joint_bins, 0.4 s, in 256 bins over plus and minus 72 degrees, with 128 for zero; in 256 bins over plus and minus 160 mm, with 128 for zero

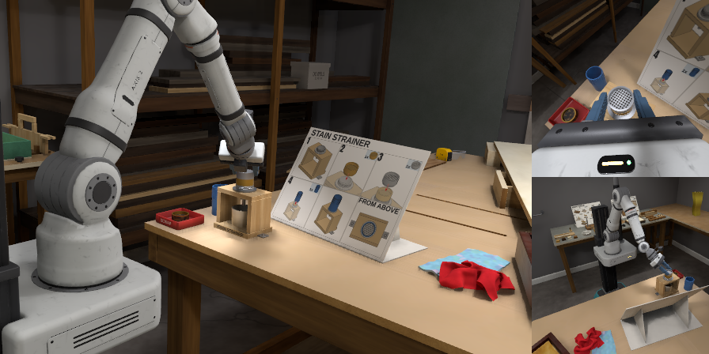R joints -4 26 120 120 25 39, 653 127 170, 66 42 -63, 54 -84 0, 46. Torso joints 499. Camera -486 -833 506, 77 60 -23, 62 -78 5

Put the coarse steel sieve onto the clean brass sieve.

128 128 129 131 128 126 140 128
